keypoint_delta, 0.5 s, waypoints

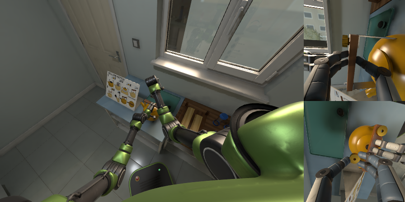R 18 694 597, 0 100 1, -26 1 -97, 15, tips 0 -17 145, 12 17 147, -12 13 145. L 16 755 525, 51 14 85, -7 99 -12, 11, tips 0 9 141, 12 -19 145, -12 -19 146. Base. Head -18 52. Camera 926, 0 79 61, 100 0 0

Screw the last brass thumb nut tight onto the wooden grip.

R413489483491500485508499512t500505498i500492497m500498499 L499508498500493501499515499t500488494i500524490m500524490 B500500500
